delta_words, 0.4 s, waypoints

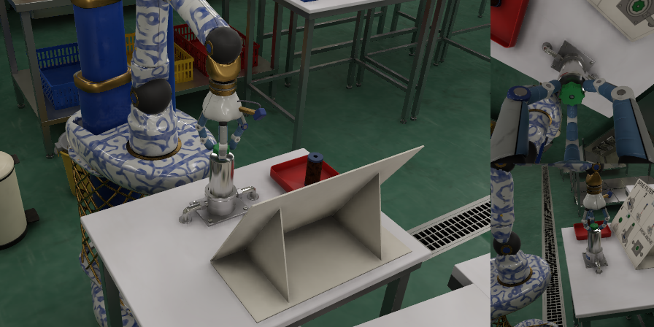R -25 711 1101, 0 100 1, -82 0 -57, 40, tips 0 -28 146, 24 14 145, -24 14 145. Camera 887, 2 56 83, 100 -4 0

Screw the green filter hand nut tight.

R right 0 ccw 54 open 6t500497501i503502501m497502501
